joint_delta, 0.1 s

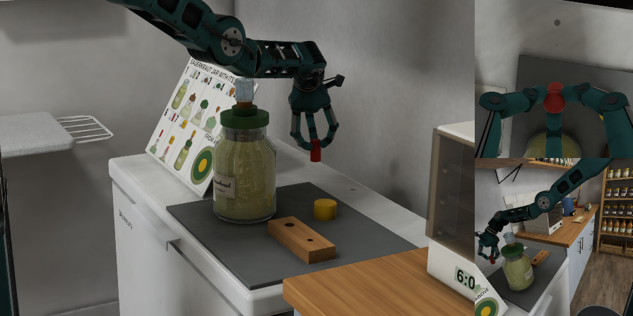R joints -28 49 32 44 -48 105, 611 355 147, 21 14 -97, -17 -97 -18, 20, tips 0 -18 152, 16 9 151, -16 9 152. Torso joints 844. Base. Camera 6 -1257 663, 24 92 -31, 97 -25 -1

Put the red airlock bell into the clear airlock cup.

R501468602462444564485t500506497i493497497m507495497 B500500500
